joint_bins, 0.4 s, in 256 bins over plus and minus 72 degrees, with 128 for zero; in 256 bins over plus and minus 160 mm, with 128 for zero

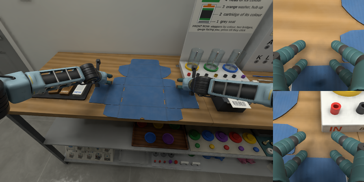R joints 96 36 -124 80 -140 34 -7, 708 -232 867, 78 0 -63, 0 -100 0, 40, tips 19 -28 131, 19 28 131, -19 28 131, -19 -28 131. L joints 91 37 -112 74 -123 39 -29, 710 236 867, 69 0 -72, 0 -100 0, 40, tips 19 28 131, 19 -29 132, -19 -28 131, -19 28 131. Torso joints 646. Base. Camera 136 6 1350, 71 5 -70, 7 -100 0

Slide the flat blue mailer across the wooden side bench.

135 137 129 145 156 142 105 91 128 128 128 128 128 128 128 128 128 128 128 128 133 140 127 150 136 142 127 92 128 128 128 128 128 128 128 128 128 128 128 128 129 128 128 128
